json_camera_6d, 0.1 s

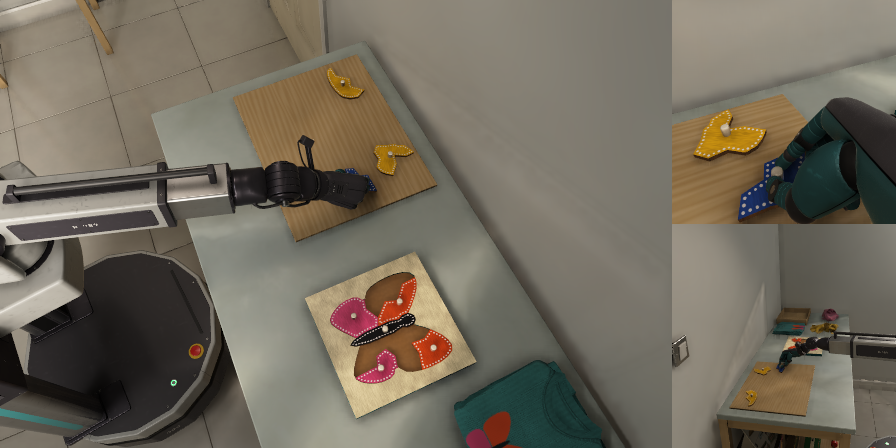R 51 -106 1179, 25 -20 95, 94 28 -19, 0, tips 15 39 121, 16 62 122, 7 34 79, -8 29 71, -17 31 64. Camera 1037, -3 -45 -89
{"arm": {"position": [0.051, -0.106, 1.179], "rotation": [0.225, -0.940, -0.255, 0.943, 0.276, -0.188], "gripper": 0.000, "thumb": [0.015, 0.039, 0.121], "index": [0.016, 0.062, 0.122], "middle": [0.007, 0.034, 0.079], "ring": [-0.008, 0.029, 0.071], "little": [-0.017, 0.031, 0.064]}}

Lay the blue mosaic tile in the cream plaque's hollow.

{"arm": {"position": [0.051, -0.102, 1.160], "rotation": [0.256, -0.931, -0.262, 0.927, 0.313, -0.207], "gripper": 0.000, "thumb": [0.015, 0.042, 0.120], "index": [0.016, 0.059, 0.121], "middle": [0.007, 0.034, 0.079], "ring": [-0.008, 0.029, 0.070], "little": [-0.017, 0.031, 0.065]}}
